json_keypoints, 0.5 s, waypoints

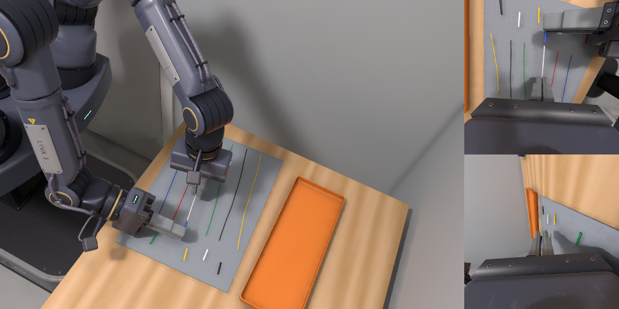R 553 -130 48, 92 21 -34, -33 -8 -94, 3. L 540 -28 51, 2 -12 -99, -98 -20 0, 1. Camera 727 -436 818, -17 56 -81, 89 44 11
{"right": {"points": [442.8, -155.0, 89.0, 556.7, -129.0, 59.0, 549.0, -130.8, 37.2]}, "left": {"points": [537.3, -13.4, 169.7, 529.5, -29.9, 50.7, 550.4, -25.6, 50.6]}}

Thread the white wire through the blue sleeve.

{"right": {"points": [442.6, -156.1, 89.3, 556.8, -130.1, 60.3, 548.4, -132.0, 36.5]}, "left": {"points": [537.4, -11.2, 170.6, 528.4, -30.6, 51.8, 552.6, -25.7, 51.8]}}
